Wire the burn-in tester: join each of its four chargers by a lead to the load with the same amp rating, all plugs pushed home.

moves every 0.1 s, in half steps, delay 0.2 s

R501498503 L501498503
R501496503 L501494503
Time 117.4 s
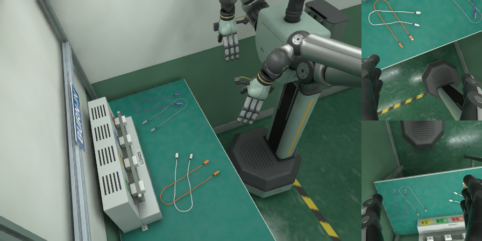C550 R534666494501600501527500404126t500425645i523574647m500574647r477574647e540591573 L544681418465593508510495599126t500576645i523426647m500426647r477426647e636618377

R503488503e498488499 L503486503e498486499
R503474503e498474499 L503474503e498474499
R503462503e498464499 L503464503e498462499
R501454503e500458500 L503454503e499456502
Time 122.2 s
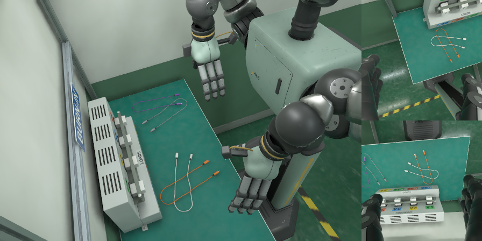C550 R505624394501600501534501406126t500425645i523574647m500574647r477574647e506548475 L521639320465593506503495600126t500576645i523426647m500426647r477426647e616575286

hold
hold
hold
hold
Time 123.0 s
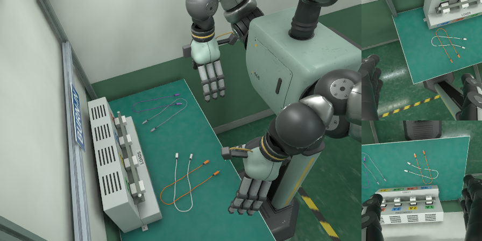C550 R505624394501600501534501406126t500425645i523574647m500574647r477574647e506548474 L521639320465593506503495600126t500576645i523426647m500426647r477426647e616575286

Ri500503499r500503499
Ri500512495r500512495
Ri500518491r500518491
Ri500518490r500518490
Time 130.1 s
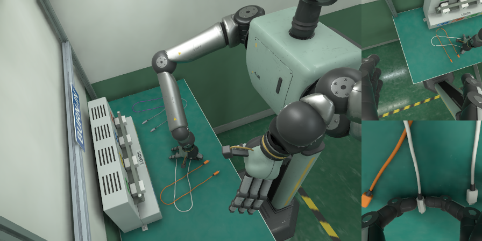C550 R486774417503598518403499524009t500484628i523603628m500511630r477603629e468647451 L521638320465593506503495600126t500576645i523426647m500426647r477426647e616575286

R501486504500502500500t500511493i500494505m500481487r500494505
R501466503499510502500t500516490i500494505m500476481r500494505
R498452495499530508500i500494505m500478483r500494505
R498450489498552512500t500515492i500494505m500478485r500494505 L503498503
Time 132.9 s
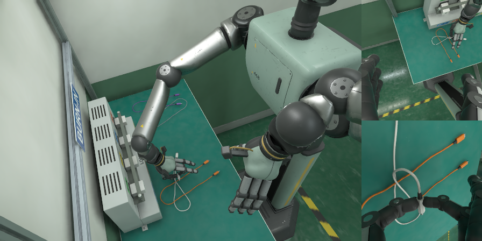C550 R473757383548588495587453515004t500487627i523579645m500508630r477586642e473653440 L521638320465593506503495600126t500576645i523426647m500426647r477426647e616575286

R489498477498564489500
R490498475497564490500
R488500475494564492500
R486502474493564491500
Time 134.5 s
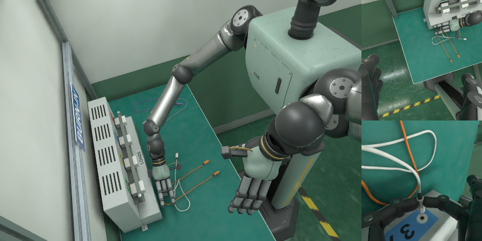C550 R458764363512574434525433430004t500486628i523578645m500508630r477585642e484678471 L521638320465593506503495600126t500576645i523426647m500426647r477426647e616575286

R497500501500502500500
R491504495499504502500m500488492r500498501
R487502494
R489500496499502502500
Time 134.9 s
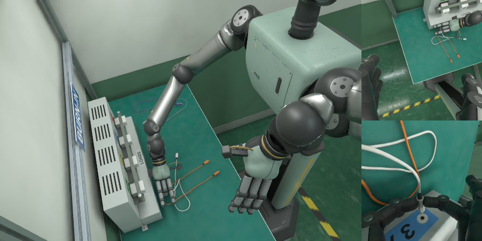C550 R457764363512574434525433430005t500486628i523576646m500508630r477583643e484678471 L521638320465593505503495600126t500576645i523426647m500426647r477426647e616575286

R492498497
hold
R499498502
hold
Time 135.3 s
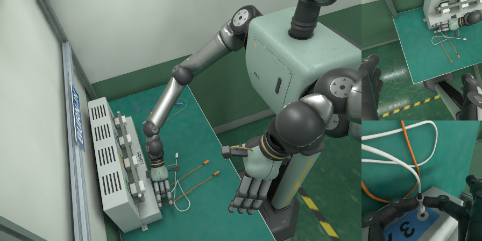C550 R455764362510574433525433430005t500486628i523577646m500508630r477581644e484678469 L521638320465593505503495600126t500576645i523426647m500426647r477426647e616575286

hold
R498498499
R494496498
R492496499
R492496499
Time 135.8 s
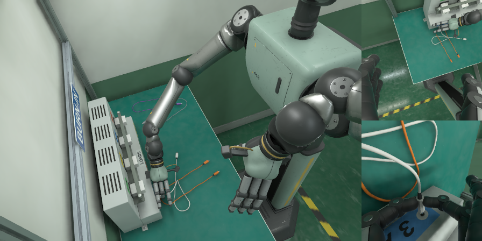C550 R454764362509574433525433430005t500486628i523577646m500508630r477581644e484678469 L521638320465593505503495600126t500576645i523426647m500426647r477426647e616575286

R490496499t500508496i500501500m500487491r500499500
R490496499t500509495m500484489
R488496498t500511494m500482487r500499500
R488496498t500513492m500479484r500498501
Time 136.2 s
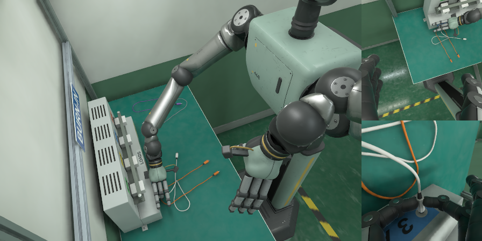C550 R453764361510574433525433430005t500486628i523577645m500509630r477580644e483678467 L521638320465593505503495600126t500576645i523426647m500426647r477426647e616575286

R486496497t500514491m500477482
R485496499499500502500t500516490m500475480
R484494499
R484494499
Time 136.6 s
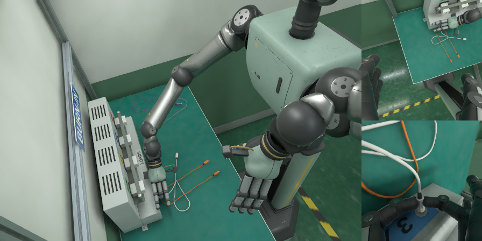C550 R453764361510574433525433430004t500486628i523578645m500508630r477578645e483677466 L521638320465593505503495600126t500576645i523426647m500426647r477426647e616575286

R482494498t500515490
hold
R482494498
hold
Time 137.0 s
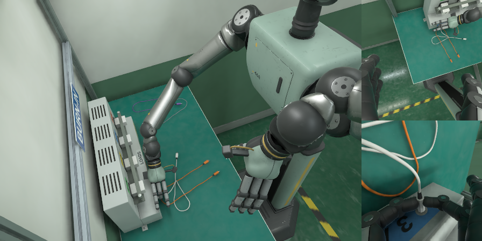C550 R452764361510574433525433430004t500486628i523578645m500508630r477578645e483677465 L521638320465593505503495600126t500576645i523426647m500426647r477426647e616575286

R485492499
hold
hold
R492496499t500512493m500480486
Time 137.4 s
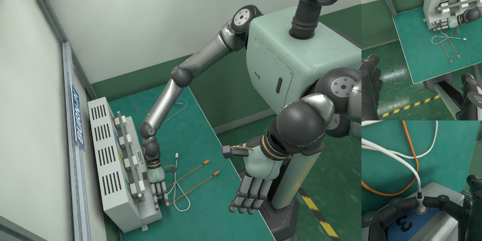C550 R452764361510574434525433430004t500487628i523578645m500508630r477578645e483677465 L521638320465593505503495600126t500576645i523426647m500426647r477426647e616575286

R497498501t500504498m500492496
R499498502t500499500m500499500
Rm500501500
Rt500499500
R501496503t500499500
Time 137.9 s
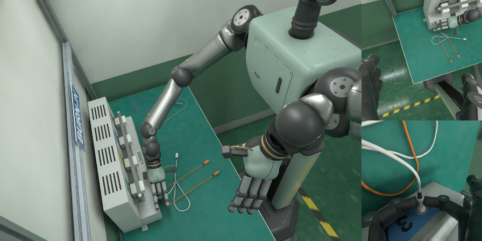C550 R452764361510574433525433430005t500486628i523578645m500509631r477578645e483677466 L521638320465593505503495600126t500576645i523426647m500426647r477426647e616575286

R508482513t500497500m500502500
R519468524500506500500t500493500i500508496m500508499r500508496
R535452521506526502500t500493500i500514492m500509500r500514492
R547440512511546504500t500496500i500514492m500507500r500517489e534528567
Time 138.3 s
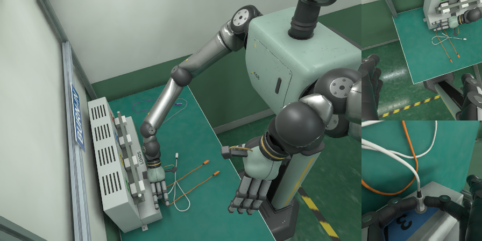C550 R452763361509574433525433430009t500484628i523578645m500510631r477578645e483677468 L521639320465593506503495600126t500576645i523426647m500426647r477426647e616575285

R552444510514558503500t500499501i500513491r500516489
R556462515515562501500i500513491r500511492
R555480517515564501500i500510492r500508494
R552492520515564499500i500507494r500505496
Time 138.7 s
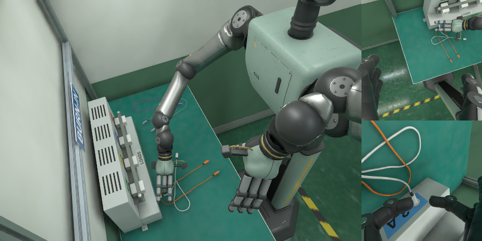C550 R460752365489579439503439421022t500479628i523592638m500519630r477594636e489682482 L521638321465593505503495600126t500576645i523426647m500426647r477426647e617575286

R550500522516564497500
R548504521515562495500
R547506518513562494500
R545508518513564492500
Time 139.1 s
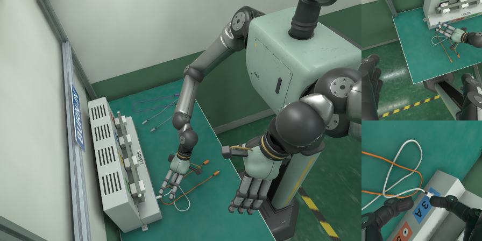C550 R471749369466585460464449422022t500479629i523601630m500519631r477602630e498690480 L521638320465593506503495600126t500576645i523426647m500426647r477426647e616575286

R544508520514566490500
R544508520510564489500
R542508519506562489500
R543508521502564488500
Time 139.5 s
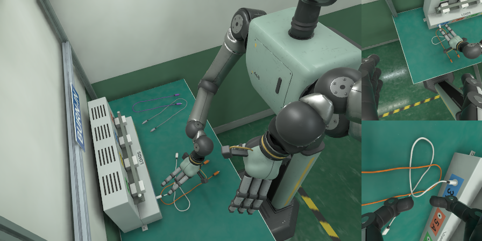C550 R480751374459590487428459444022t500479629i523602629m500519631r477602629e514702469 L521638320465593505503495600126t500576645i523426647m500426647r477426647e616575286

R543506523498564489500
R543506523493562489500
R541506523492562487500
R541506523491562484500
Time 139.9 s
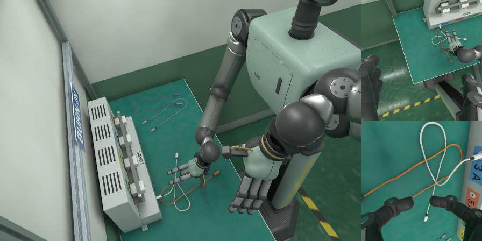C550 R489752379466594507407468483022t500479629i523602629m500519631r477602629e525706462 L521638320465593505503495600126t500576645i523426647m500426647r477426647e616575286

R543506523494562481500
R543508528496562480500
R545512528497560478500
R547518529499560478500e561504489
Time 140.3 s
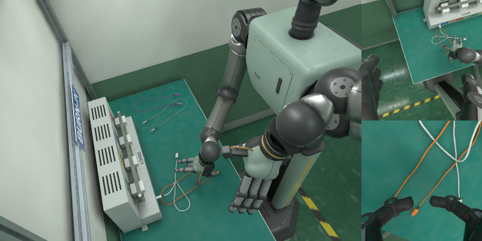C550 R498753384483598514407480530022t500479629i523602629m500519631r477602629e536708461 L521638320465593505503495600126t500576645i523426647m500426647r477426647e616575286

R549530530498560480500
R545542528497558484500
R531550521497542490500
R515546512498524495500
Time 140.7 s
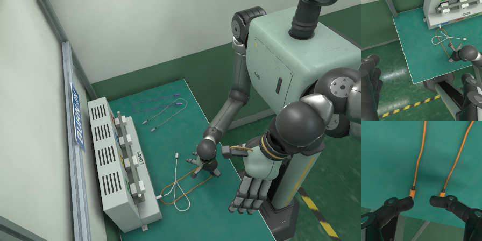C550 R509758389506599515428494569022t500479629i523602629m500519631r477602629e549709460 L521638320465593506503495600126t500576645i523426647m500426647r477426647e616575286

R504528506
hold
hold
hold
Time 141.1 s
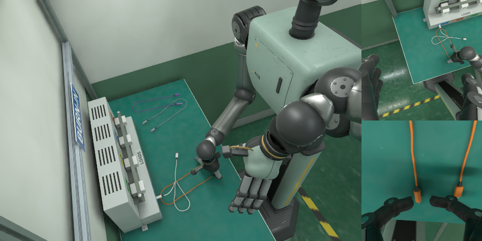C550 R513767392515598512444499583022t500479629i523602629m500519631r477602629e554709461 L521638320465593505503495600126t500576645i523426647m500426647r477426647e616575286

R510516501497502501500
R519534500t500502500m500498500
R516536501t500505500m500495500
R508526503
